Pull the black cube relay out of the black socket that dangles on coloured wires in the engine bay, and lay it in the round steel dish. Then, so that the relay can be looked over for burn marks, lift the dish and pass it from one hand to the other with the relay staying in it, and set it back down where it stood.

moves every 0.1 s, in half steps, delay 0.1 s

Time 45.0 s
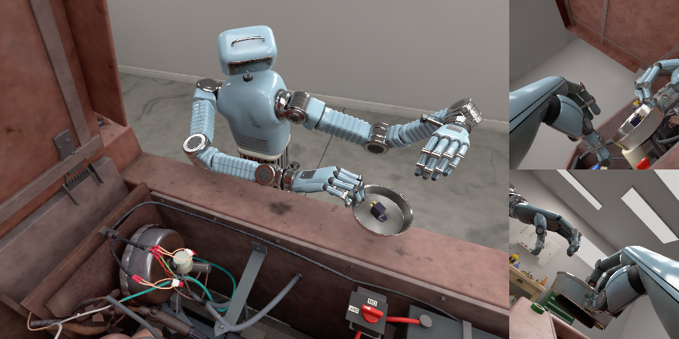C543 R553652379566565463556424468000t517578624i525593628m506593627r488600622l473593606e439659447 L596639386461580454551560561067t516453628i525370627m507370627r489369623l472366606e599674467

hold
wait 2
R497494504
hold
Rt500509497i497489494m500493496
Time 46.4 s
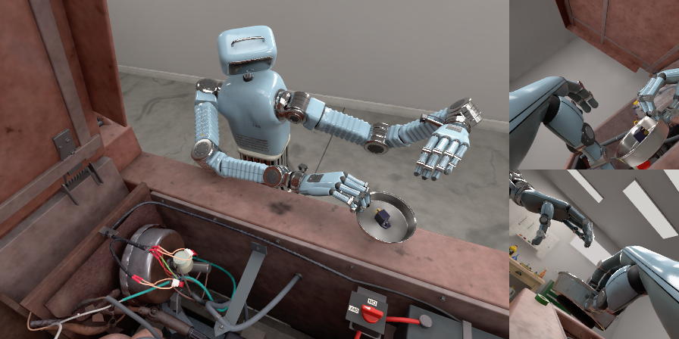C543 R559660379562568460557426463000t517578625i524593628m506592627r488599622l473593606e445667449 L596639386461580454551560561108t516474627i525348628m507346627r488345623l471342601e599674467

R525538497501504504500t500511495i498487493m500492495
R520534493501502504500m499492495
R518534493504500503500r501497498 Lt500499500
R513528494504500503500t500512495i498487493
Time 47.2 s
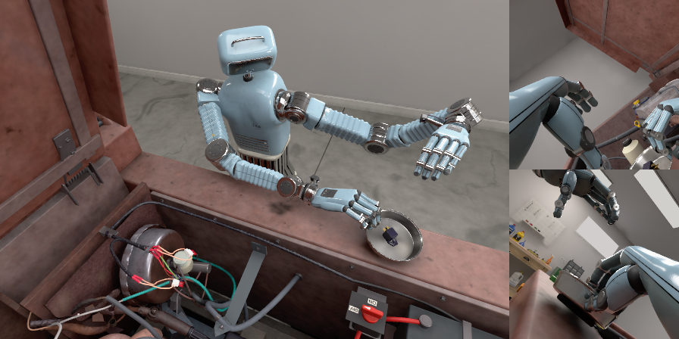C543 R566675376556574462561433459000t516578625i524592627m507592627r489598621l473593606e456669452 L596639386461580454551560561108t516477627i525344628m507345627r488344623l472344603e599674467

R500516500503500505500
R500516498503500505500
R502516500501500504500
R502510500502500502500
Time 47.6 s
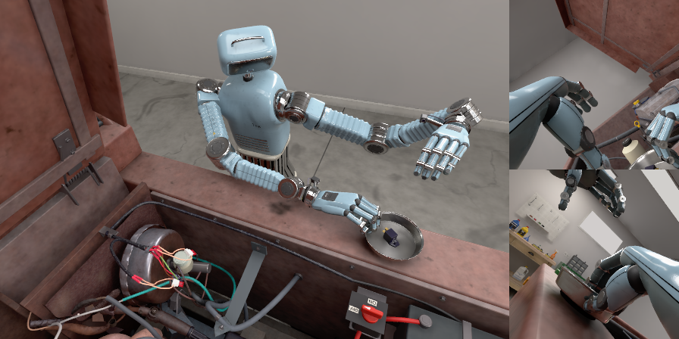C543 R566679376553577464563436457000t516578625i524591627m507592626r489598621l473593606e457667451 L596639386461580454551560561108t516478627i525344628m507345627r488344623l472344603e599674467

hold
R498502500t501515493i497487493m498491496
Rt502516492m498491495
Rt502517492i498486492m499490495
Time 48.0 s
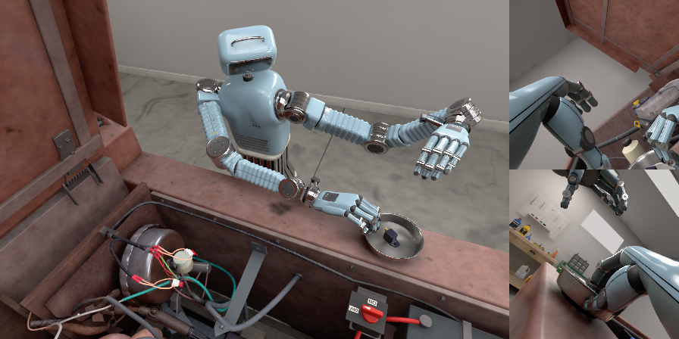C543 R567680377552577464564437457000t516578625i523591626m506592626r489598621l473593606e457667451 L596639386461580454551560561108t516478627i525344628m507345627r488344623l472344603e599674467

Rt502516493i499485493
Rt502513494i500486493m499491496
Rt501506498i501494498m499496499r500499500
R500500500t500500499i498501500m500501500r500501500l500501500
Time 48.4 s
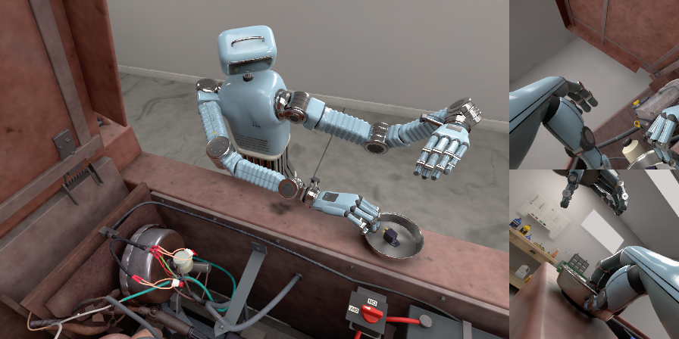C543 R566680376552578464564437456000t516577625i526590626m506592626r489598621l473593606e457667451 L596639386461580454551560561108t516478627i525344628m507345627r488344623l472344603e599674467

Rt499499501i495504500m500503500r500502500l500503500
Rt500498501i498505500m500504500r500504500l500505500
Rt500487501i500516501m500516500r500508501l500515501
Rt501484499i501518501m500517500r500513501l500514501
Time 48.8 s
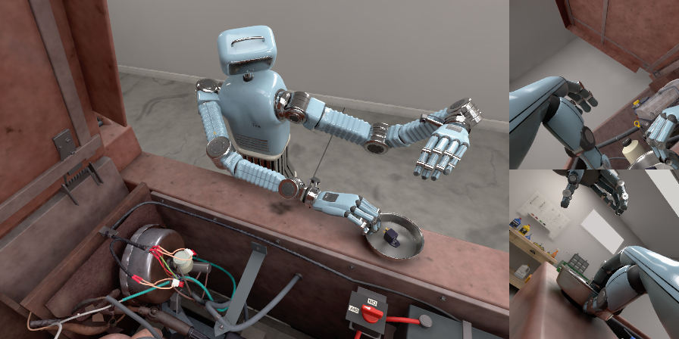C543 R566680376552578464564437456005t516575626i521596627m506596627r489602621l473597606e457667451 L596639386461580454551560561108t516478627i525344628m507345627r488344623l472344603e599674467

Rt500489500i502512500m500513500l500515500
Rt500501501i502504500r500505500l500509499
Rt500504501i502501500m500501500
hold
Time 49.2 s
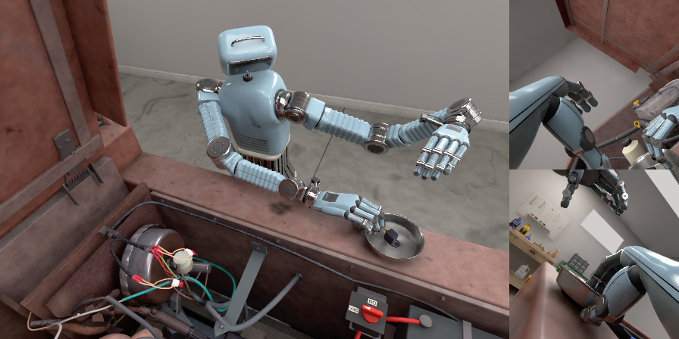C543 R567680376552577464564437456031t516564627i524611628m506612627r489613622l472615607e457667451 L596639386461580454551560561108t516478627i525344628m507345627r488344623l472344603e599674467

Rt501502497
Rt501500495
R493484507t500500499
R483466513
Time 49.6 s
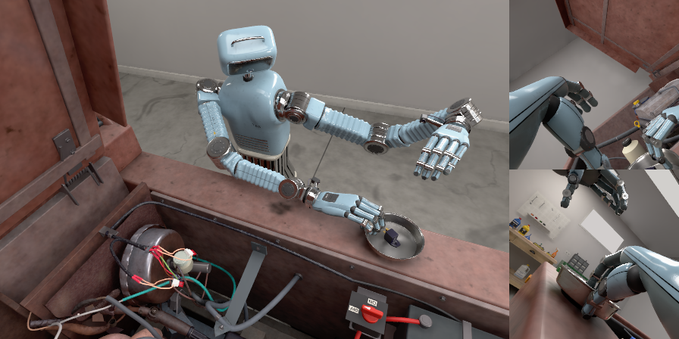C543 R567680376552577464564437456024t517571625i525612628m506612627r489613622l472616607e457667451 L596639386461580454551560561108t516478627i525344628m507345627r488344623l472344603e599674467

R472456517502500502500t499494501
R466454518503502505500e448470484
R458464521508504512500e440442483
R449478521515506519500e438420482
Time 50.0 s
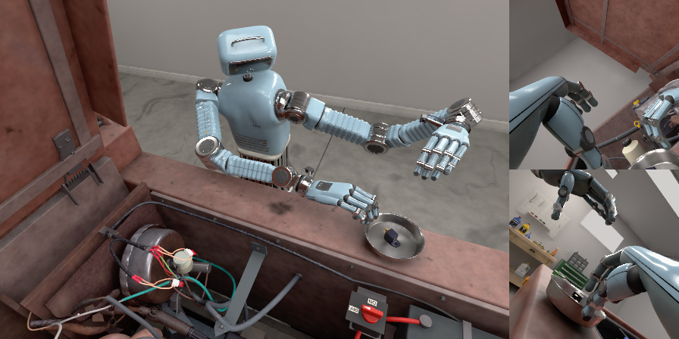C543 R560671380550580465565439454029t516566626i525612628m506612627r489613622l472616607e449664449 L596639386461580454551560561108t516478627i525344628m507345627r488344623l472344603e599674467

R443488522518506524500e443410487
R443494520518506524500
R456494516515504519500
R470494511512504514500
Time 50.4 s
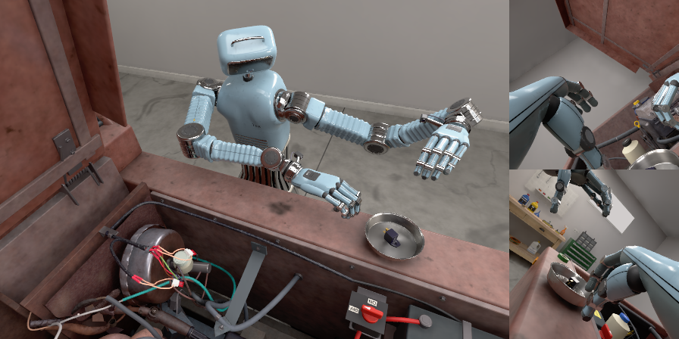C543 R548669384534590473571456445029t516566626i525612628m506612627r489613622l472616607e436648446 L596639386461580454551560561108t516478627i525344628m507345627r488344623l472344603e599674467

R483496505506502509500
R493498503
hold
hold
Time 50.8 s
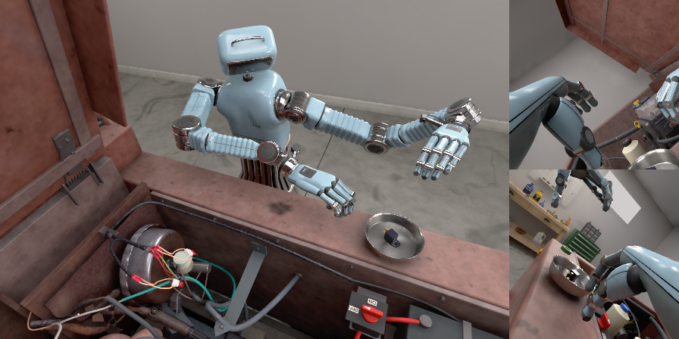C543 R545669385529593476572462442029t516566626i525612628m506612627r489613622l472616607e434640447 L596639386461580454551560561108t516478627i525344628m507345627r488344623l472344603e599674467

hold
hold
R500500502
hold
R500500500
R500500500
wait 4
Rt502500500i500503500
Rt525512497i502524502m501512505r499504501
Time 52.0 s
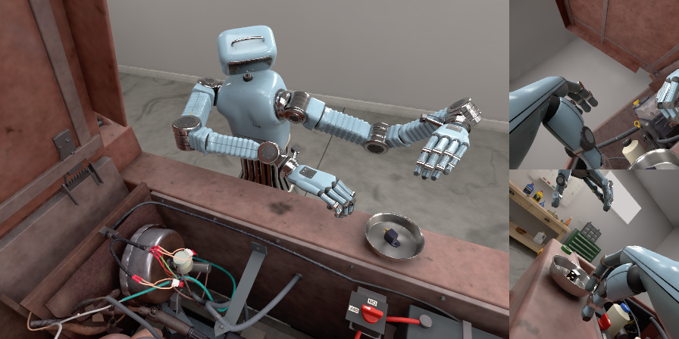C543 R545669385529593476573462442029t516566626i525612628m506612627r489613622l472616607e434640447 L596639386461580454551560561108t516478627i525344628m507345627r488344623l472344603e599674467

Rt547531482i503556493m501539509r499525505l498508500
Rt549547462i504573473m499574493r496556498l493526499
Rt523553447i502562460m498586461r494570480l487546484
Rt497542453i501533469m498554465r493557468l487545474
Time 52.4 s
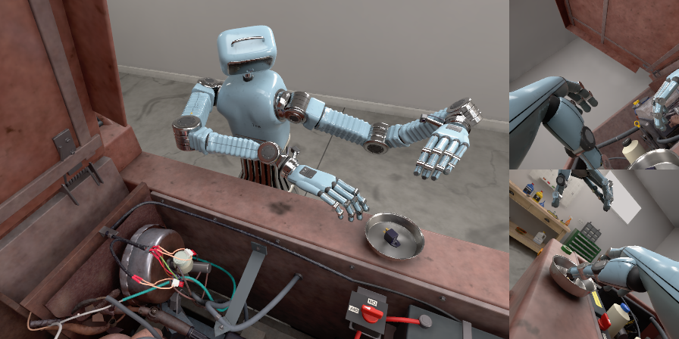C543 R545669385529593476573462442057t571605599i529683612m506675630r486658625l467636607e434640447 L596639386461580454551560561108t516478627i525344628m507345627r488344623l472344603e599674467

Rt487524474i500512483r496530476l492525480
Ri500501497r498511488l497508490
Rt494500504i501494510m499482518r500496504l499501499
Rt492493514i502481524m500413538r503448534l502483517
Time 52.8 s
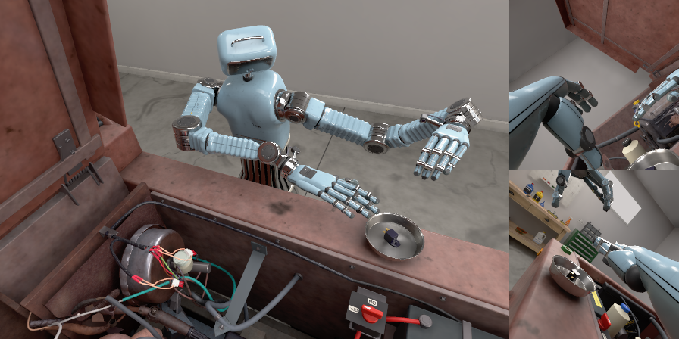C543 R545669385529593476573462442052t562638563i529702590m505711601r481701596l457671583e434640447 L596639386461580454551560561108t516478627i525344628m507345627r488344623l472344603e599674467

Rt486487519i503475528m501363499r508383521l512427529
Rt478486515i502475524m501383448r508375467l521394494
Rt483489509i501483514m501445440r504421433l517416456
Ri500490508r502476454l512466451
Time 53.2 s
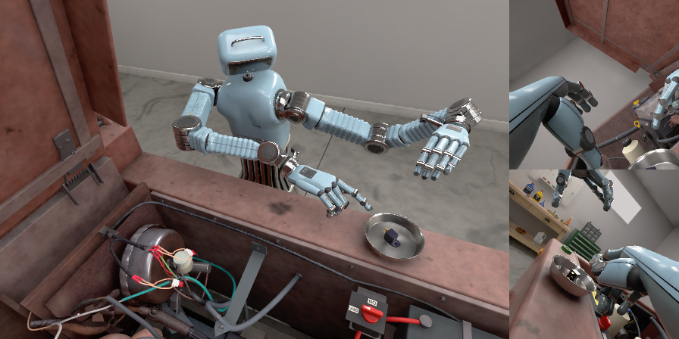C543 R545669385529593476573463442000t542624583i532674622m506565590r489567597l472573598e434640447 L596639386461580454551560561108t516478627i525344628m507345627r488344623l472344603e599674467

Rt497496503m500498491r501497485l503494477
Rt497498501m500500493r500500497l501499494
Ri500499500m500501494r500500497l500500497
Rr500500497l501500497
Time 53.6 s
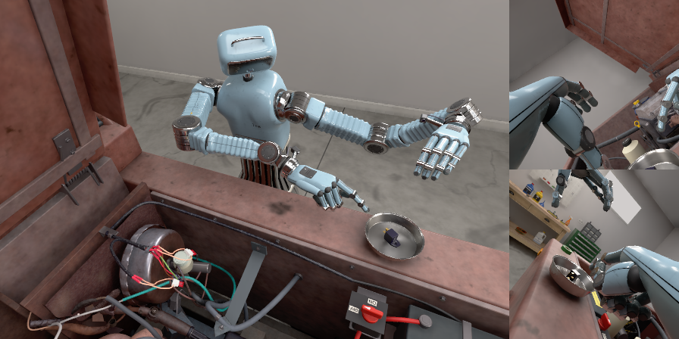C543 R545669385529593476573462442000t535619586i532667627m506562571r491558567l479558561e434640447 L596639386461580454551560561108t516478627i525344628m507345627r488344623l472344603e599674467

Rr500500497
Rr500500497l501500498
Rl500500498
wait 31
R498520502
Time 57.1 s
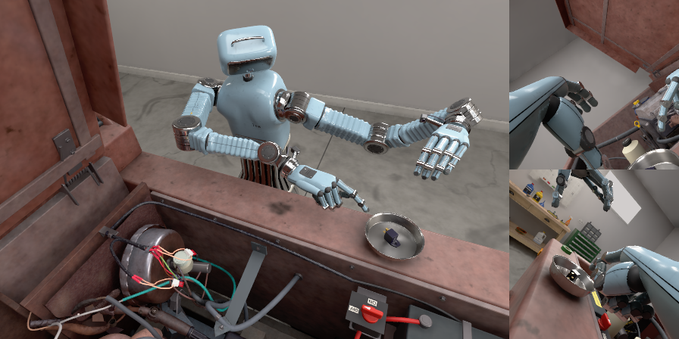C543 R545669385529593476573462442000t534619586i532667627m506563569r491558563l478558557e434640447 L596639386461580454551560561108t516478627i525344628m507345627r488344623l472344603e599674467

R497544504
R497556504
R500556502
R500554502
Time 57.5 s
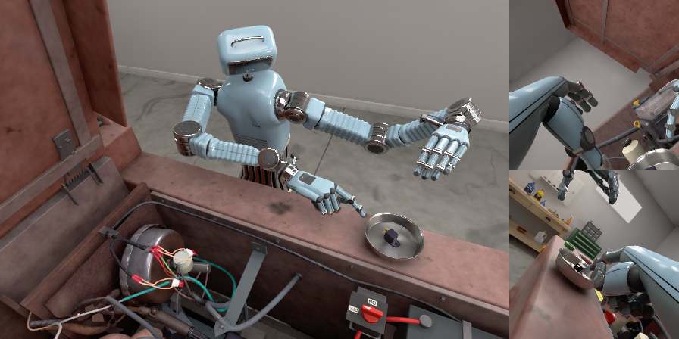C543 R544677386529593476573462442000t534619586i532667627m506563569r491558563l478558557e433647447 L596639386461580454551560561108t516478627i525344628m507345627r488344623l472344603e599674467

R502548500
R511530496
R518512489
R521502486
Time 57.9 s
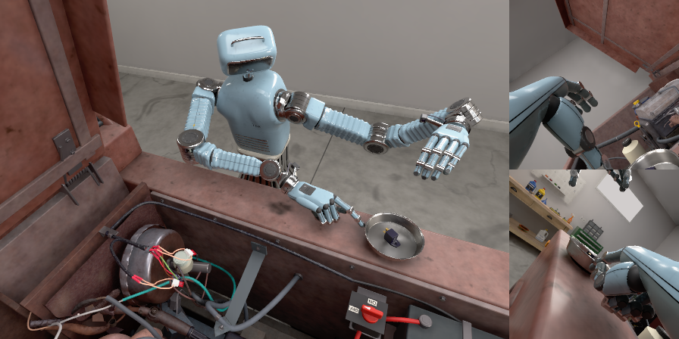C543 R546687385529593476573462442000t534619586i532667627m506563569r491558563l478558557e435655447 L596639386461580454551560561108t516478627i525344628m507345627r488344623l472344603e599674467

R521498486
R523498488
R523498488e531482500
R525498486i500503498e535476500
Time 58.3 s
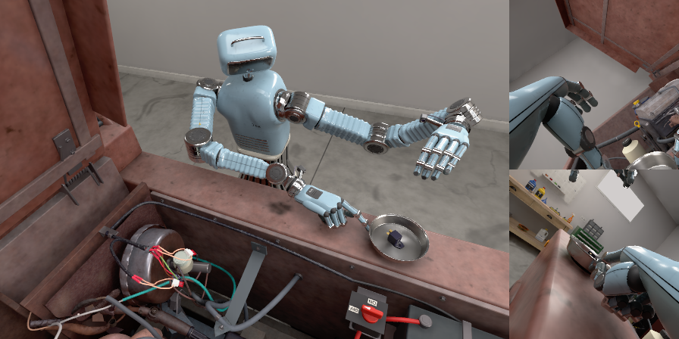C543 R550688382529593477573463442000t534619586i532665628m506563569r491558563l478558557e441653447 L596639386461580454551560561108t516478627i525344628m507345627r488344623l472344603e599674467

R523498484
R523498486
R519498487i501503498
R511498494i501503498
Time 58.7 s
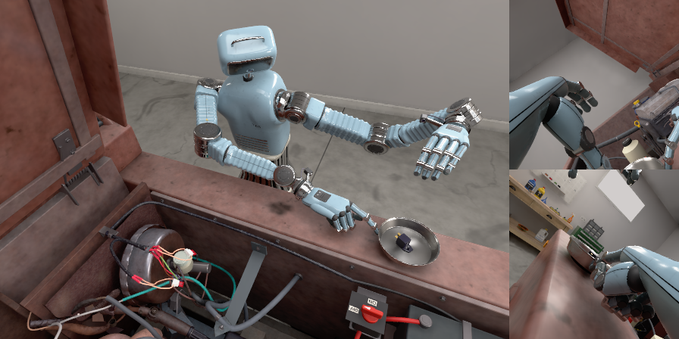C543 R555688379529593477573463442000t534619586i531666628m506563569r491558563l478558557e449648447 L596639386461580454551560561108t516478627i525344628m507345627r488344623l472344603e599674467

Ri501504498
hold
hold
R500498500
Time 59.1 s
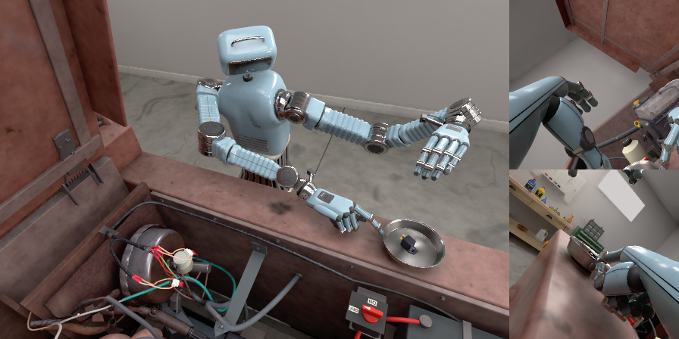C543 R557688378529593476573463442000t534619586i532668627m506563569r491558563l478558557e452648447 L596639386461580454551560561108t516478627i525344628m507345627r488344623l472344603e599674467

Ri500501499
hold
hold
Ri500501500
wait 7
Ri499501499
hold
hold
Ri500499500
hold
hold
hold
hold
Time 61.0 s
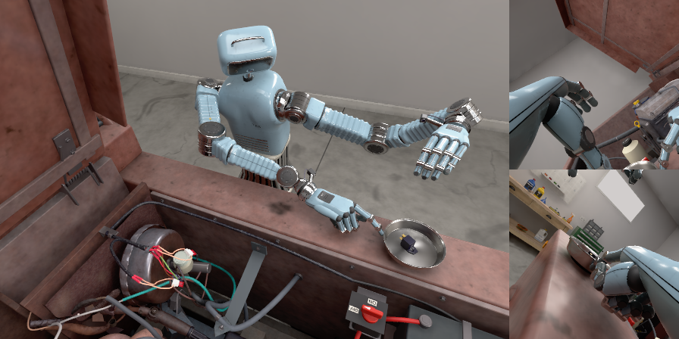C543 R557688378529593476573462442000t534619586i531667627m506563569r491558563l478558557e452648447 L596639386461580454551560561108t516478627i525344628m507345627r488344623l472344603e599674467

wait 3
R482490511
R466478520e450490495
R458468527500502498500e440488497
R458464531498502498500
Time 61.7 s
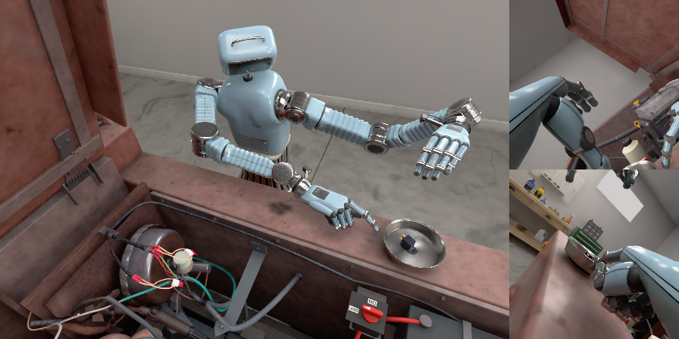C543 R552685381529593476572462442000t534619586i531667627m506563569r491558563l478558557e446648446 L596639386461580454551560561108t516478627i525344628m507345627r488344623l472344603e599674467

R453452532495504493500
R449438533492506490500
R449430533490506490500
R456432530492506490500
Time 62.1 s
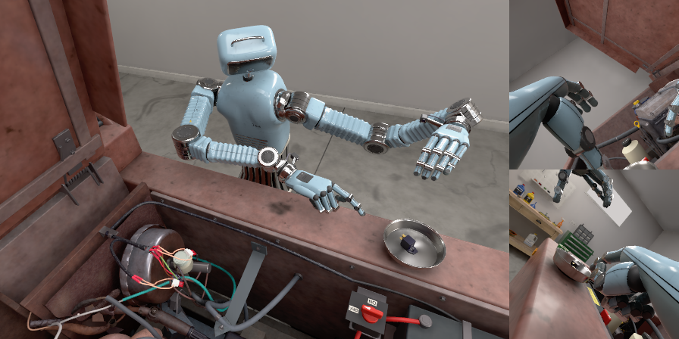C543 R542673387533589470568455441000t534619586i531667627m506563569r491558563l478558557e431649447 L596639386461580454551560561108t516478627i525344628m507345627r488344623l472344603e599674467

R465448524494506491500
R476464518495504493500
R488480510
hold
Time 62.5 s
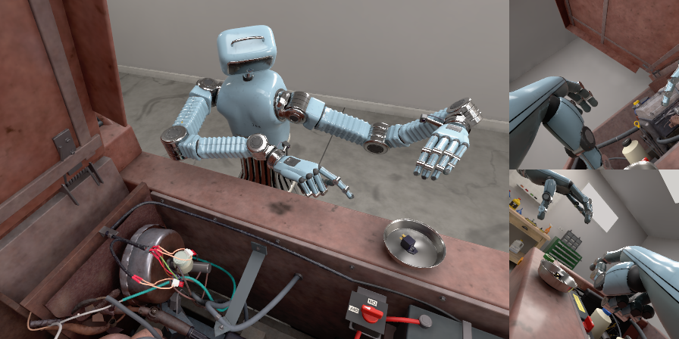C543 R536663391537586465562449441000t534619586i531667627m506563569r491558563l478558557e422651449 L596639386461580454551560561108t516478627i525344628m507345627r488344623l472344603e599674467

hold
hold
hold
hold
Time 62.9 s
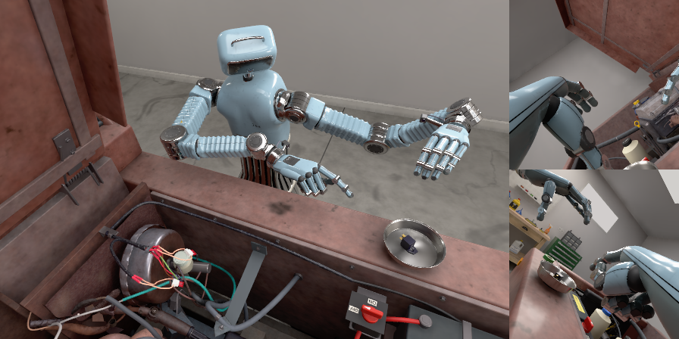C543 R536663391537586465563449441000t534619586i531667627m506563569r491558563l478558557e422650449 L596639386461580454551560561108t516478627i525344628m507345627r488344623l472344603e599674467

hold
hold
hold
hold
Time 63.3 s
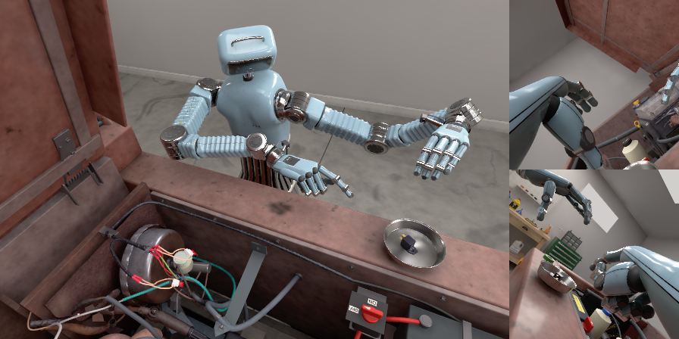C543 R536663391537586465563449441000t534619586i531667627m506563569r491558563l478558557e422650449 L596639386461580454551560561108t516478627i525344628m507345627r488344623l472344603e599674467

hold
hold
hold
hold
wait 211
done
